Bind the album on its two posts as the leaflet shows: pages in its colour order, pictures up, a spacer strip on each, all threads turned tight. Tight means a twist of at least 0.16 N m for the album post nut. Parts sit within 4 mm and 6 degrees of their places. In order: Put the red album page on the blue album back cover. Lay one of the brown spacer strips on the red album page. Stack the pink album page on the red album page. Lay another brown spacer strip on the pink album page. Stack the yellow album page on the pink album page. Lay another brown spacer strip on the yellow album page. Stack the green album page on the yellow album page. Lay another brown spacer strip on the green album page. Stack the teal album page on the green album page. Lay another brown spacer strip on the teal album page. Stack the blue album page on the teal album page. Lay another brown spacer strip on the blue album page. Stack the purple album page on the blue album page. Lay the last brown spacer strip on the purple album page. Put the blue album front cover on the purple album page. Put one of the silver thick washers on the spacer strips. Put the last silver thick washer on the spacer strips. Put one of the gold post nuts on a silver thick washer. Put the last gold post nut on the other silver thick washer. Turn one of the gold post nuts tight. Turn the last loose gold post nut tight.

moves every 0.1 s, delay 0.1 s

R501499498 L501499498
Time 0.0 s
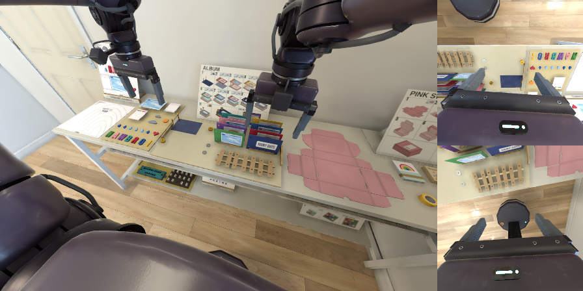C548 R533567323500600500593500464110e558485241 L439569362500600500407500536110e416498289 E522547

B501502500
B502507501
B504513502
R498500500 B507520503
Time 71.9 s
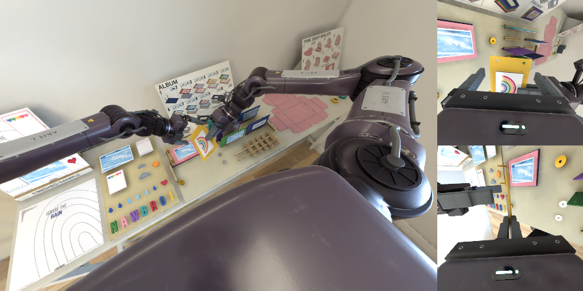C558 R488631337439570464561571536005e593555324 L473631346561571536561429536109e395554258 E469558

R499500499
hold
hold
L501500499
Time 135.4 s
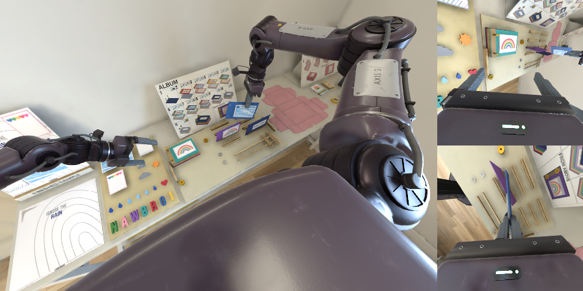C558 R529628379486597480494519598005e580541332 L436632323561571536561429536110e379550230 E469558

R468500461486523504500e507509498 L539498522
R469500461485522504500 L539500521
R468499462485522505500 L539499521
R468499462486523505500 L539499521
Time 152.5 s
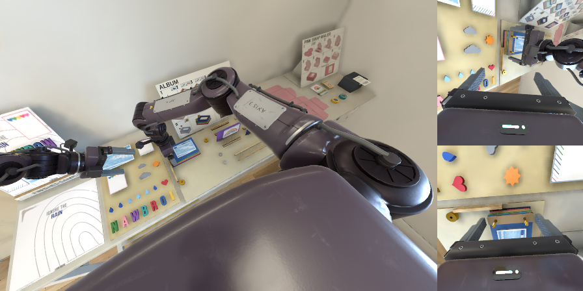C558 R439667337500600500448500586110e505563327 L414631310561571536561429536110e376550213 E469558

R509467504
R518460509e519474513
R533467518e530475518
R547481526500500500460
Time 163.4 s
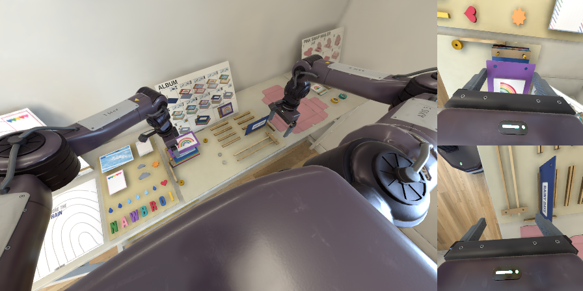C558 R574650367499600497453502588110e607554309 L445657342500600500448500586099e421561276 E469558

R504535508504495499500 L498503498
R499524504
R497511501 L500499498500500500500
hold
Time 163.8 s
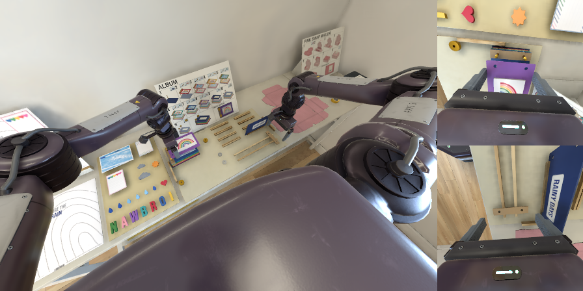C559 R576662370500600500449500586110e605554311 L444658341500600500448500586099e421562275 E469558

hold
hold
hold
hold
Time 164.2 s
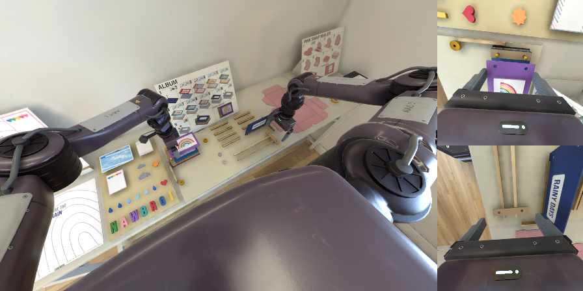C558 R576662370500600500449500586110e604554312 L444658341500600500448500586099e421562276 E469558

hold
R499498499
hold
hold
hold
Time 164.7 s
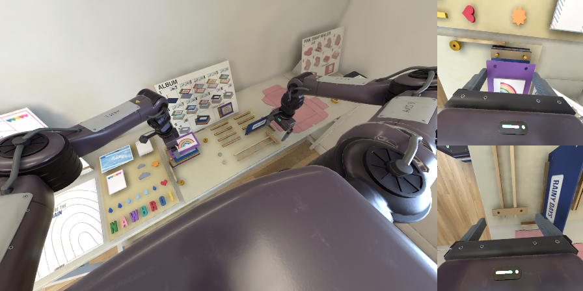C558 R575662370500600500449500586110e604554312 L445658341500600500448500586099e421562276 E469558

L496500496
L493501494
L492502493501500500500
L493503493
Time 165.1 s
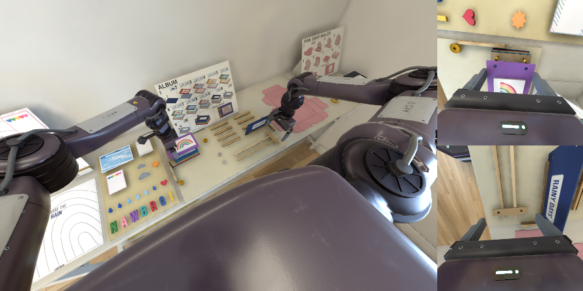C558 R575662370500600500449500586110e604554312 L442659340500600501448499586099e418562274 E469558

L496503495
L498503497
hold
hold
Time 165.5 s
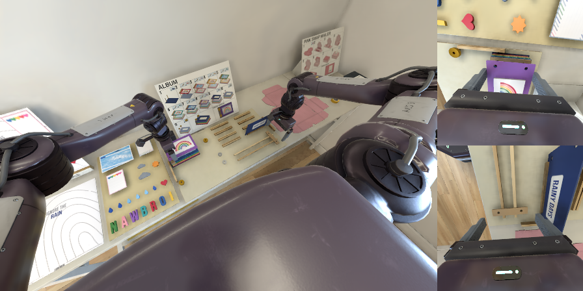C558 R575662370500600500449500586110e604554312 L441660339500600501448499586099e417562274 E469558

hold
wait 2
R500505498 L500500499501499500500
R500513499 L500502499
R500520499 L500504498
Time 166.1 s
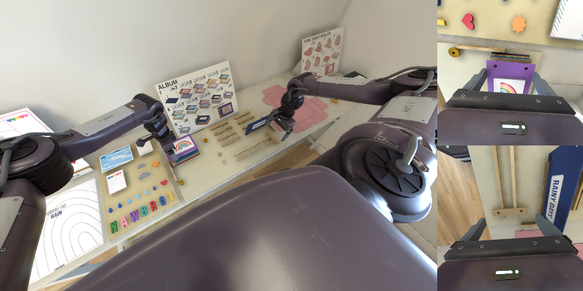C558 R575664370500600500449500586110e603555314 L441661339500600502448499585099e417563274 E469558

R500523499 L500505498
R500521498 L499507498
R499514499 L499509498500500500500
R499506498 L500510498
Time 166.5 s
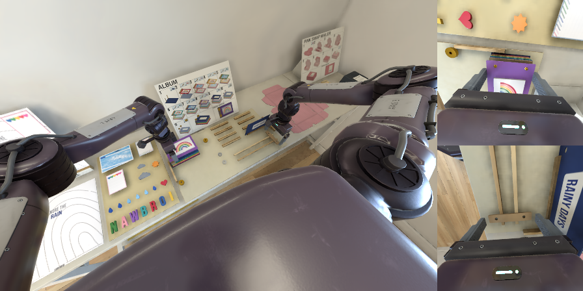C559 R575673370500600500449500586110e600556317 L441664339500600501448499585099e418565274 E469558

R500501498500500500478 L500510498500500500511
L500506498
hold
hold
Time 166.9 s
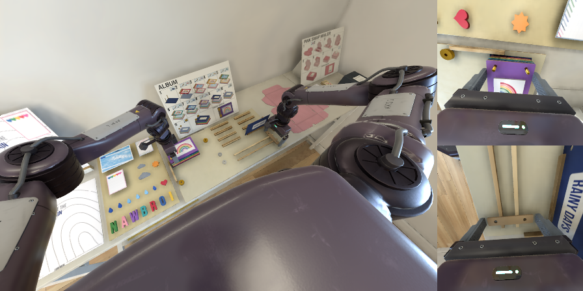C558 R575674370500600500449500586109e599557318 L441667339500600501448499585099e420567275 E469558

hold
hold
R500497499 L499497498
R500490499 L500490498
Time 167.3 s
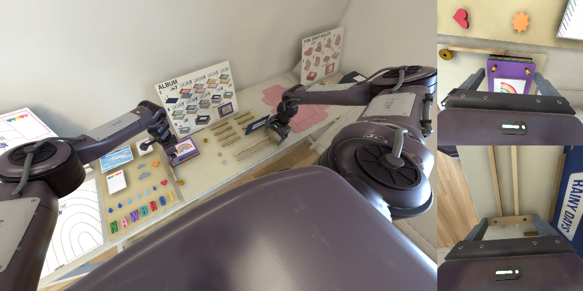C558 R575674370500600500449500586099e600556317 L441668339500600501448499585110e420567274 E469558

R499479499 L499481498501500500500
R499462498 L496468496503504499500
R496449497 L492461492505509498500
R480450492 L487468488509517498500
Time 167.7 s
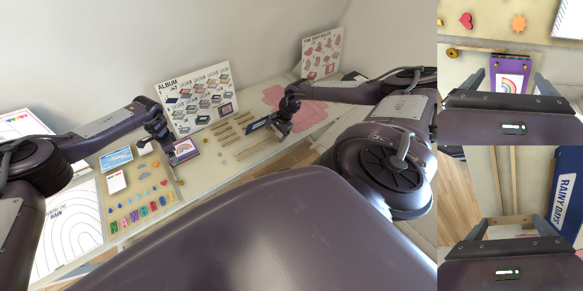C559 R575662370500600500449500586099e605554311 L440657338501600504452497587110e410559270 E469558

R463460487 L483480484512523497500e456484468
R449477483 L481485483514525496500e456486462
R441492482 L481486483514525496500e460489461
R439499481 L483487483514525496500e465492459
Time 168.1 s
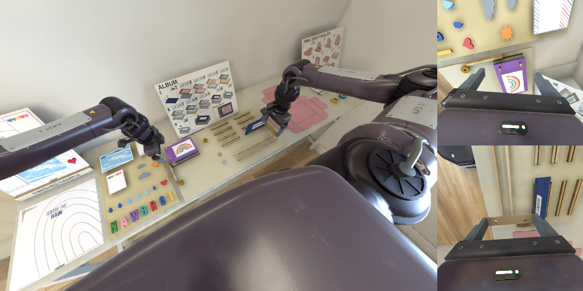C558 R561649366500600500449500586099e605553312 L434649333507598519478483596110e395554259 E469558

R440500480 L484487483514526496500
R440499480 L483486482514526496500
R439499480 L483487481514525496500
R438499480 L483486481514525496500
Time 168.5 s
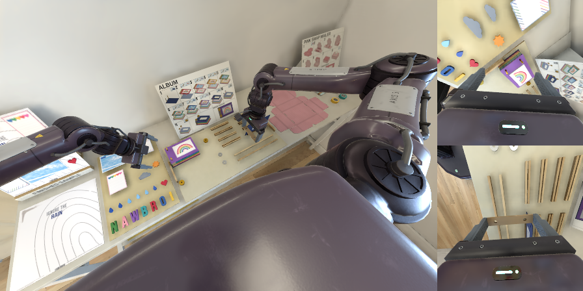C558 R532649357500600500449500586099e590553326 L426643325525590535519460590110e380551234 E469558

R439499480e455499527 L483486481514526496500
R440499481e450498525 L483485481515526496500
R440499481e446500522 L483486480514526496500
R439498481e443502517 L484486481514525496500
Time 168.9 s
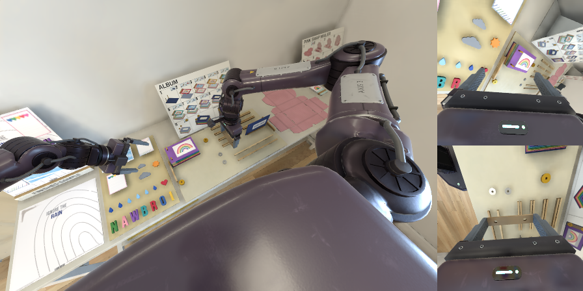C558 R505649349500600500449500586099e569552337 L419636317545580540547441566110e376550218 E469558

R440499481e442503513 L486487482513523496500
R441499481 L490491486509517497500
R440499481 L494494491505510499500
R441499481e437497498 L498497495502505500500
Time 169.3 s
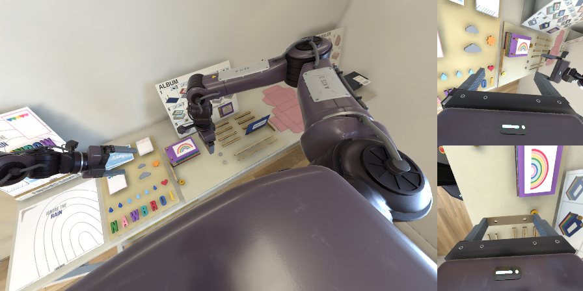C558 R478648340500600500449500586099e544554341 L413632311560571537560430539110e376549213 E469558

R441499481e437494491
R441499481e437492485 L502499499500500500500
R442501483e439495479 Le499499503
R450507494e447504478
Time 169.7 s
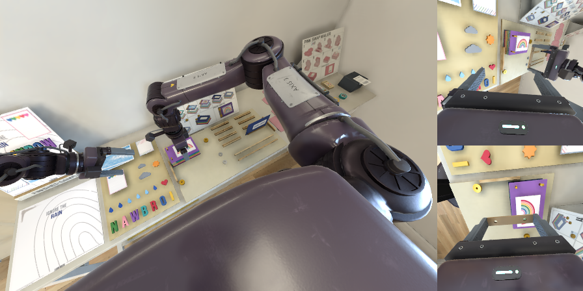C558 R452648332501600500449501586099e517550334 L413631310561571536561429536110e376548213 E469558

R461515504
R478517511 L502500501
R491514512
R498509509
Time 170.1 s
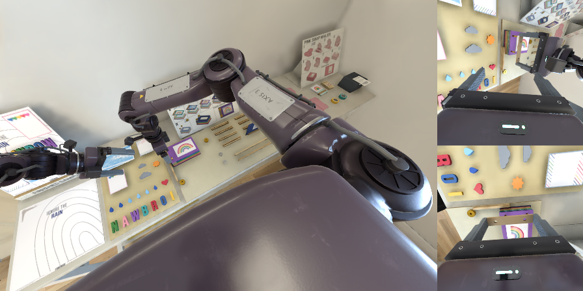C558 R437654333501600500449501586099e506555328 L413632310561571536561429536110e377549214 E469558

R500504504
R501502501
hold
hold
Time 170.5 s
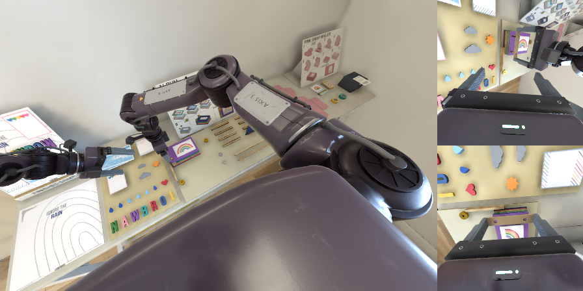C558 R436657336500600500449500586099e503557327 L413632310561571536561429536110e376549214 E469558

hold
hold
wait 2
R503499499 L503499499
R504499499 L504499500
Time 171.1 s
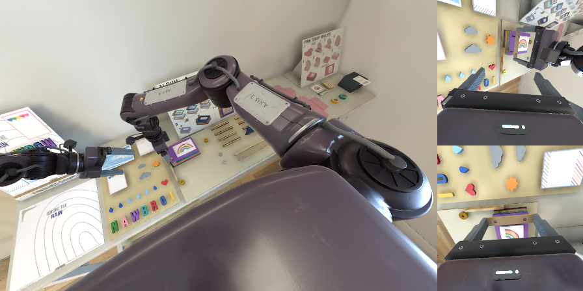C558 R436657336500600500449500586099e504557327 L413632310561571536561429536110e376549214 E469558

hold
hold
R502500500
hold
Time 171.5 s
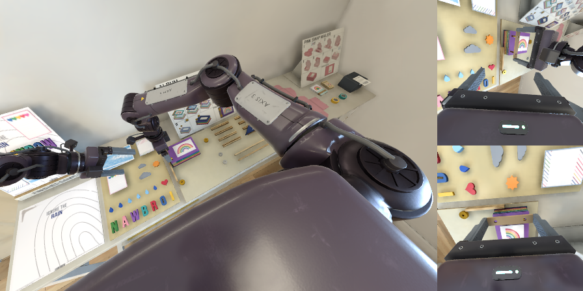C558 R436657336500600500449500586099e504557327 L414631310561571536561429536110e376549214 E469558

hold
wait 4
R504500501500499500500
R506501502
R507503502
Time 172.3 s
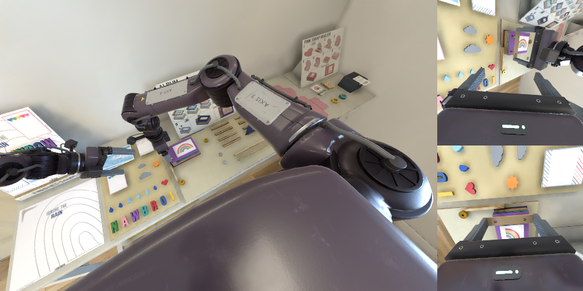C558 R437658336500600500448500585099e505557328 L414632310561571536561429536110e376549214 E469558

R507504502
R505504501
R503503501
hold
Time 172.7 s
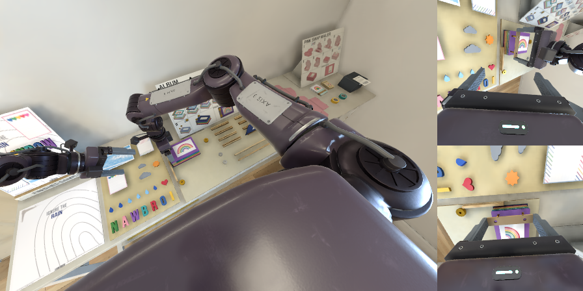C558 R439659337500600500448500585099e506558328 L414632310561571536561429536110e376549214 E469558

hold
hold
R502501499
R502502499
R502504499
